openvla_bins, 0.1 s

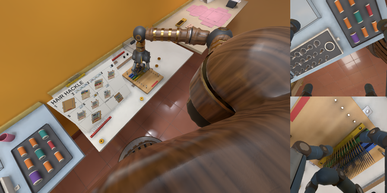R -29 -226 885, 1 49 87, -75 -57 33, 0, tips 0 -30 179, 70 0 179, 0 -26 114, -70 0 179. L -726 294 327, 0 48 88, 44 -79 43, 195, tips 0 110 179, 110 0 179, 0 -110 179, -110 0 179. Base. Camera 766, 0 -48 -88

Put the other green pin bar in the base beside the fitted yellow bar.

119 118 121 128 128 128 0 128 128 128 128 128 128 128 128 128 128 128 128 128 128 128 128 128 128 255 128 128 128 128 128 128 128 128 128 128 128 128 128 128 128
